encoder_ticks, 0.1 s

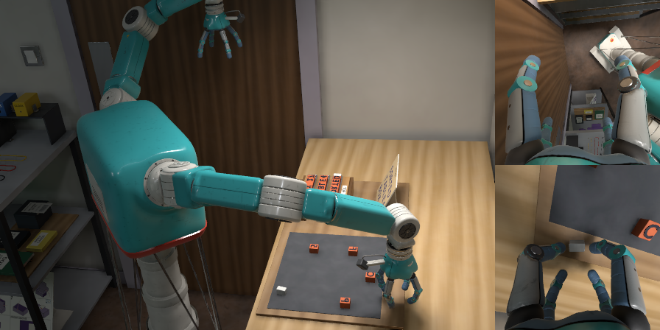R joints 85 87 -115 69 -61 63 146, 432 -628 42, -1 0 -100, 92 39 0, 52, tips 0 -32 123, 32 0 123, 0 33 123, -32 0 123. L joints 126 72 -88 85 -56 111 -47, 419 301 419, 0 0 -100, 0 -100 0, 126, tips 0 73 123, 73 0 123, 0 -73 123, -73 0 123. Torso joints 445. Base. Camera -295 -1533 1092, 33 80 -50, 89 -44 -11
3012,3033,744,2838,1354,2761,3713,52,0,-32,123,32,0,123,0,33,123,-32,0,123,3485,2866,1050,3015,1415,3308,1517,126,0,73,123,73,0,123,0,-73,123,-73,0,123,445,0,0,2048

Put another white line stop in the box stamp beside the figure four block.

2997,3026,745,2833,1357,2745,3713,52,0,-32,123,31,0,123,0,32,123,-32,0,123,3485,2866,1050,3015,1415,3308,1517,126,0,73,123,73,0,123,0,-73,123,-73,0,123,445,0,0,2048
